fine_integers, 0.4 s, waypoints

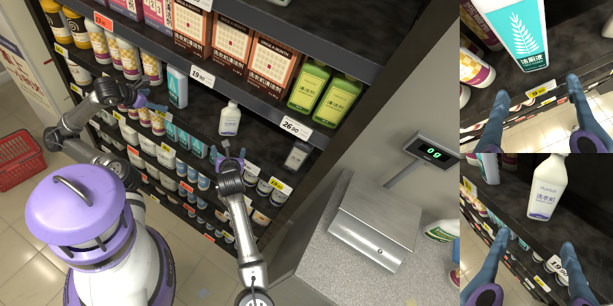R 407 310 1225, 19 86 -48, 98 -22 0, 90. L 170 558 1245, 64 41 -65, 54 -84 0, 100. Camera 205 -209 1997, 22 54 -81, 97 -20 13
40730,31022,122476,-17630,-14149,-10487,9030,16993,55810,124529,-25486,-7450,-11737,9962

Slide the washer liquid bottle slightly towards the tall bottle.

40651,30626,122676,-17850,-14326,-10345,9030,17143,55813,124527,-25512,-7454,-11710,9961
